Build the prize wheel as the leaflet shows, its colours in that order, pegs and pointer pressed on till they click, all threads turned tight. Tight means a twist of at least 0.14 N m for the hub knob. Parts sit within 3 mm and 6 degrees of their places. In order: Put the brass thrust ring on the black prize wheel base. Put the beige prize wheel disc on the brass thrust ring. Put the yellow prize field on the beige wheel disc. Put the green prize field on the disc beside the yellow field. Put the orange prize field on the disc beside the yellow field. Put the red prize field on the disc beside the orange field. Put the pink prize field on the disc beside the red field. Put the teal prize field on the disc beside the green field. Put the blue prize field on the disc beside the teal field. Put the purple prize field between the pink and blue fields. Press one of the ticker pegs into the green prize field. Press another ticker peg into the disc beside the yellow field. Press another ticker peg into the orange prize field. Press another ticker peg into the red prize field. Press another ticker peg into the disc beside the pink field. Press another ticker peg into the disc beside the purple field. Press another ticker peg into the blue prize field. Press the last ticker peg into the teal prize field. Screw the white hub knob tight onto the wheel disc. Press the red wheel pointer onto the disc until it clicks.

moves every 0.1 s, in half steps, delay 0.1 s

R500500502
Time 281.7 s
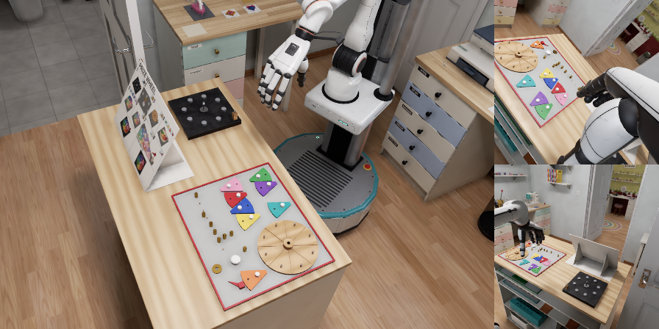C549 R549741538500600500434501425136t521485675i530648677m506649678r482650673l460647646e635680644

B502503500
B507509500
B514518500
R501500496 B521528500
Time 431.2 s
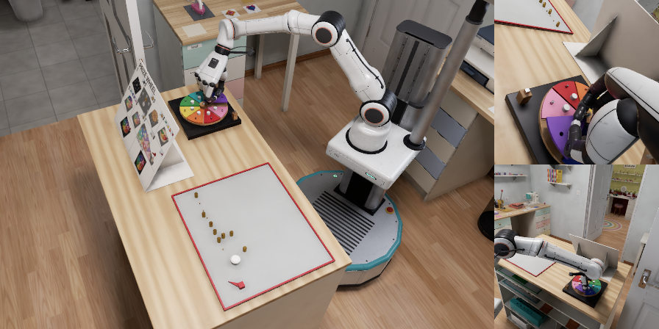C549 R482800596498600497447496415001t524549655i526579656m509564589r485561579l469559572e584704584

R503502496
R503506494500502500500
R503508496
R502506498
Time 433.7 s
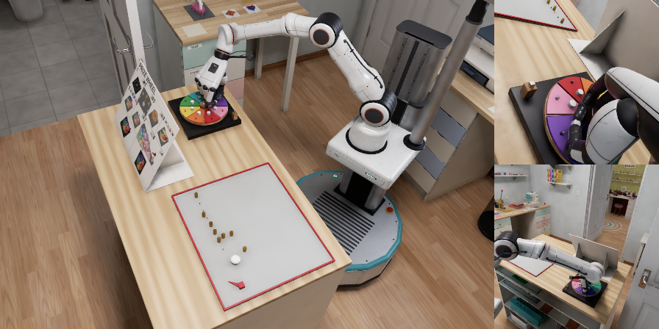C549 R482805596499600497449497414001t524549655i526579656m509564589r485561579l469559572e582706585

Rt500501499i500498499
R500496498t500499500i500501500
Rt500499500i500501500
R502496498t500499500i500502500
Rt500498500i500502500
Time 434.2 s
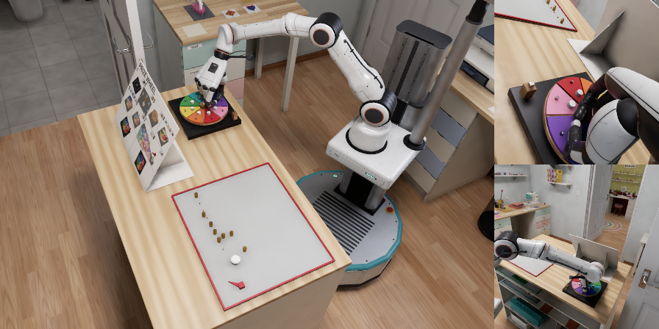C549 R482805596499600497449497414004t524547655i526581657m509564589r485561579l469559572e582706585

R502494498t500494500i499507499m500499503r500499502l500499502
R503480492t500490501i499512500m500499508r501496504
R507466481t500494500m500497511r500497509l501497507
R521472449500502502500i499506500m500498510r500499506l501498505
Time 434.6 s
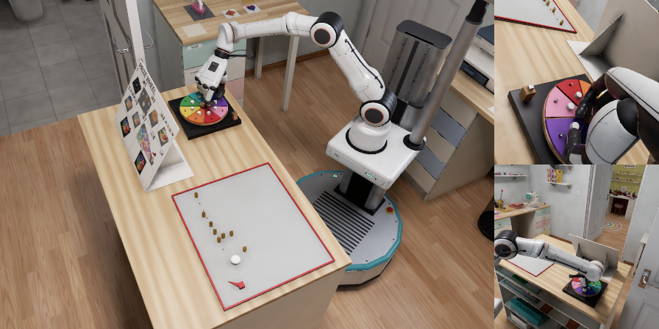C549 R483802595498600497449496414015t524540655i525590656m509563594r486558582l468558574e582705584

R530488418500504500500t500501499m499500508r500500504l502497505
R536498399500504500500r500500503l501499506
R533498392500504500500m500501503
R529498393498504500500m500500502r500500503
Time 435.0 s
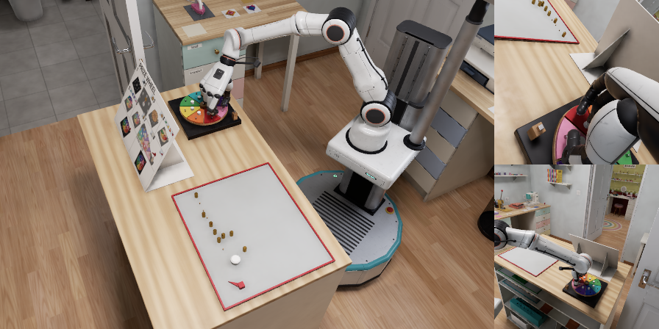C549 R489800576498600497447496415017t524540654i524594656m509562604r486557589l470555582e590696576

R523498392498504502500r500500503
R517498391498504502500r500500503l500500501
R513496391498504502500r500500503
R507498390498504502500
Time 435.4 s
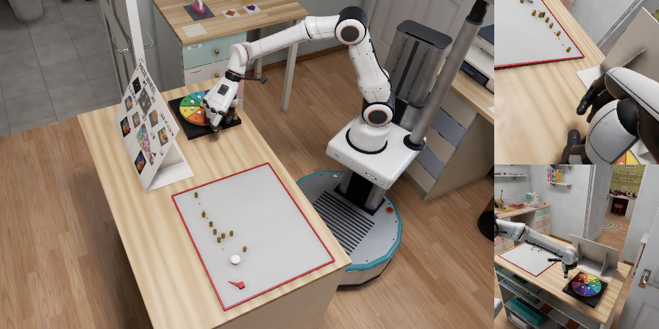C549 R493800552497600497444496417017t524540654i524594656m509561605r486557593l469555584e597689566

R501498389498504500500
R491498389498504502500
R484498394498504502500
R478498395498504502500
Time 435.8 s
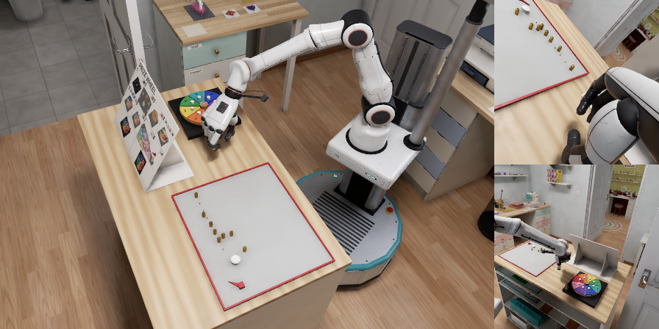C549 R492800528498600496441496419017t524540654i524594656m509561605r486557594l469555585e599688558

R470496393497504504500
R463496396497504504500
R457498399497504504500
R448498402497504504500
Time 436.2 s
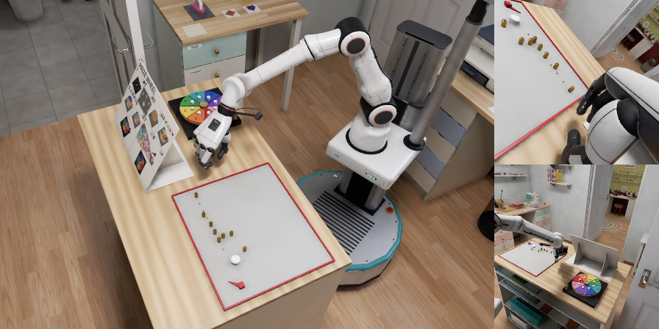C549 R485800505497600496438495421017t524540654i524594656m509561605r486557594l469555585e595690550

R445500407497504504500
R446508415497504504500
R450520424497504504500
R468534452497504504500
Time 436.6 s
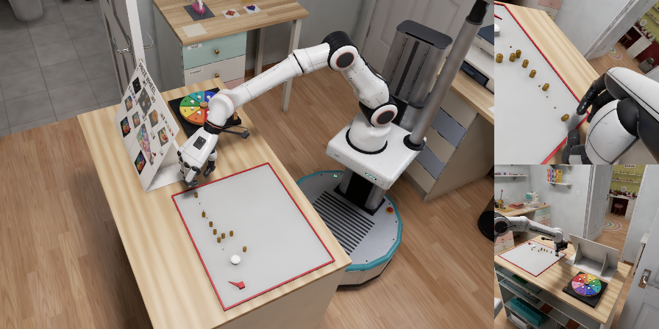C549 R473802485497600496436495423017t524540654i524594656m509561605r486557594l469555585e585698542

R485540479497504504500
R495524495
hold
R500498502
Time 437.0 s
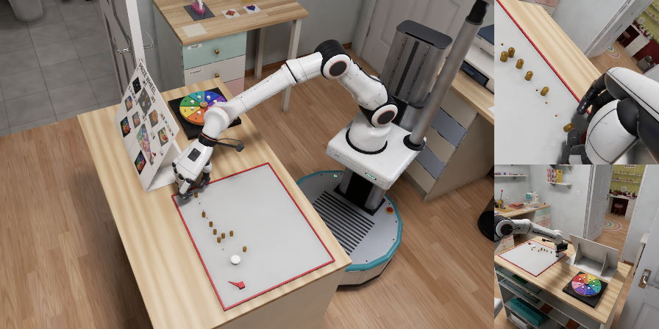C549 R470809480496600495435494425016t524540654i524594656m509561605r486557594l469555585e580703538

hold
hold
hold
R502498502
hold
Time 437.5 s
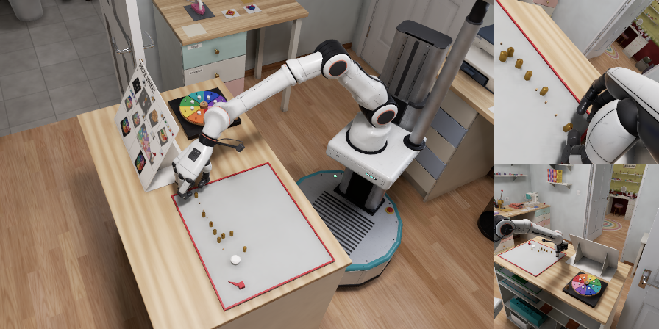C549 R470809480496600495435493425016t524540654i524594656m509561605r486557594l469555585e580703538

R502496502
hold
hold
hold
R502508498t500505500i500495500
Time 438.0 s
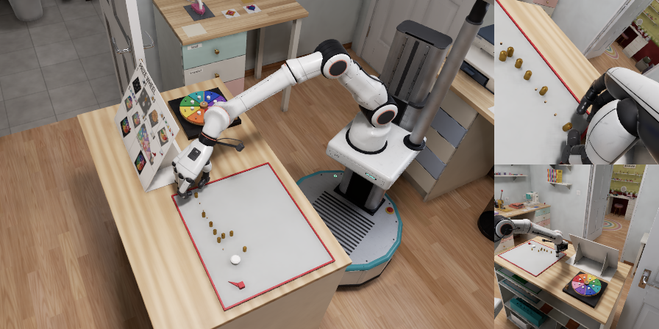C549 R470809480496600495435493425016t524540654i524594656m509561605r486557594l469555585e580703538

R503518496
R502526498
R502526500i501495500
R502520500i501495500
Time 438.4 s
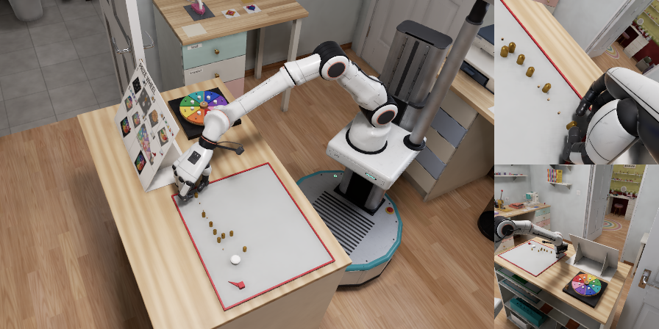C549 R470813480496600495435494425010t524544654i525590657m509561605r486557594l469555585e579704538

R502510500t501501500i501495500
Rt500503500i500495500
Rt500504500i500495500
Rt500504500i500495500
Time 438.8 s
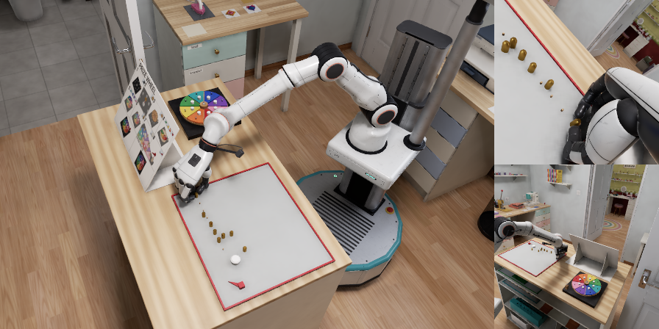C549 R470816480496600495435493425005t524546655i526584657m509561605r486557594l469555585e578705537

Rt500504500i500495500
Rt500504500i501494500
Rt500501499i500497498
Rt501505497i501493496m500501497r500500497l501501497
Rt502510494i502490493m500500495r500500496l501501496
